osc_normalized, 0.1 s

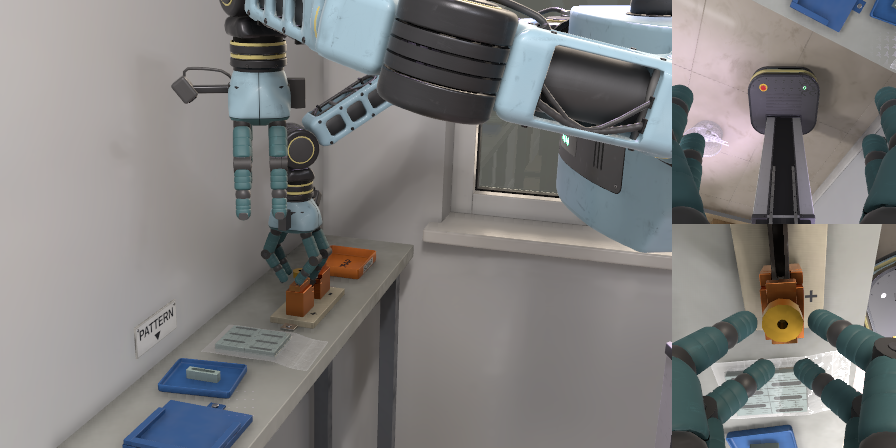R 432 -454 87, 0 0 -100, -89 45 0, 31, tips 18 -25 131, 19 23 131, -19 15 129, -19 -14 129. L 484 1 360, 0 0 -100, 0 -100 0, 112, tips 19 66 131, 19 -66 131, -19 -66 131, -19 66 131. Base. Camera 478 938 618, -8 -95 -30, -100 8 1

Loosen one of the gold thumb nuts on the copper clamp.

[0.012, -0.024, -0.001, 0.000, 0.002, -0.365, 0.43, 0.000, 0.010, 0.000, 0.000, 0.000, 0.000, 0.000, 0.000, 0.000, 0.000, -0.008, 0.001, 0.000, 0.000, 0.000, 0.000, 0.000, 0.000, -1.00, 0.000, 0.000, 0.000, 0.000, 0.000, 0.000, 0.000, 0.000, 0.000, 0.000, 0.000, 0.000, 0.000, 0.000, 0.000]
